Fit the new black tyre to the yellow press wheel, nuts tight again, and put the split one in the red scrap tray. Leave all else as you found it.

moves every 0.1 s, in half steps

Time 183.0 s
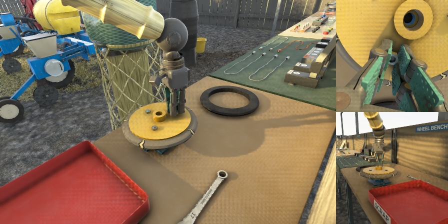C534 R505589387500600500450500586012e399474384

R500500500500400500500
R500500500500400500500e496504499
R500500500500400500500e498512499
R500500500500400500500
R500500500500400500500e500502500
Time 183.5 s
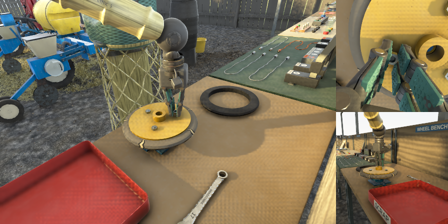C534 R505589387500600500401500511012e398475384

R501500502500400500500e496508499
R501500502500400500500e498512499
R500498500500418500500
R500492500500456500500
R501490502
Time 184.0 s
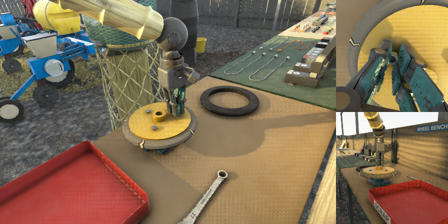C534 R505588387500600500420500440012e397476383

hold
hold
hold
R500480506500506500500
R499460517500516500500e490480503
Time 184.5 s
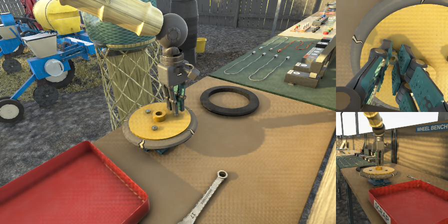C534 R505585388501600500418500442012e397475384

R495464539500534500500e490482503
R491486561501552502500e501486502
R491496574501566502500e507484502
R491500580500572500500e507486502
R489502583500574500500e509490502
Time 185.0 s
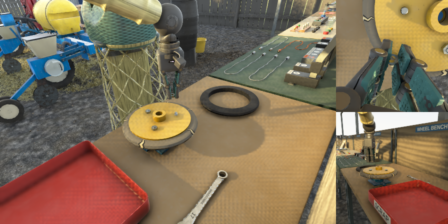C534 R502582406500600499400500493012e397470384

R488502583500576500500e515494502
R488502583502576499500e513500500
R488506583502574499500e515504500
R489524581502572501500e527516498
R490546572501566502500e530532495
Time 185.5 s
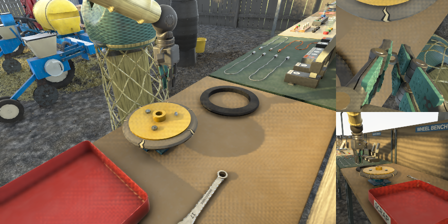C534 R499586428500600500419500558012e401470384

R494572550500546500500e532552495
R497590524500524500500e530562495
R498590509e519560494
R499578502e518554499
R500556500e510540499
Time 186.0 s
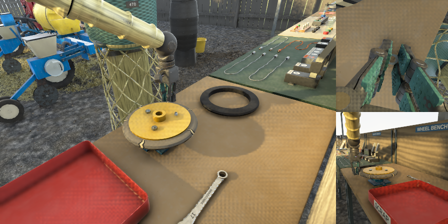C534 R498606433500600500429500570012e409485383

R500540500
R500524500
R501516502
R500508500
hold
hold
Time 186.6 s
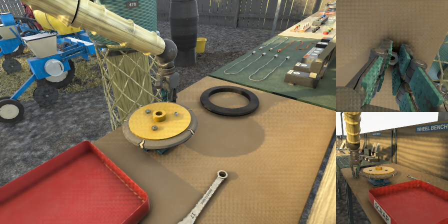C534 R498612433500600500429500570012e410490383

R500500500500500500512
R500494500
R500472500
R500446500e483466499
R500420500500504500500e477452501
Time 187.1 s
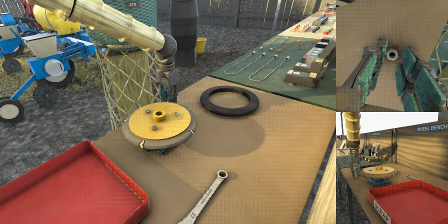C534 R498607433500600500429500570024e409486383

R499404496500510500500e471440502
R495402491500524500500e463438503
R492410481501540502500e459446504
R490436474501558502500e461464503
R488464468500572500500e461484501
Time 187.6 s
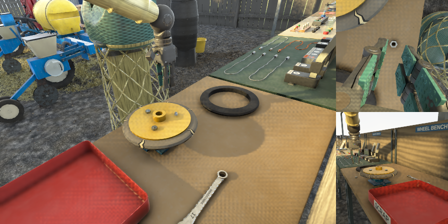C534 R497583429500600500452500588025e399472384

R486486467500576500500e465498500
R485496465500576500500e466504500
R486502467500576500500e471506500
R486502467500576500500e471506500
R486502467500576500500e471508500
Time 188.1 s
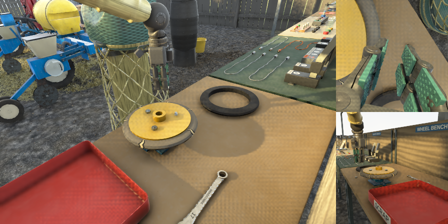C534 R493582420500600500522500598025e390472384

R486502467500576500500e471508500
R486502467500576500500e473506502
R486502467500574500500e473506502
R484502469500574500500e476506503
R484502469500576500500e476506503
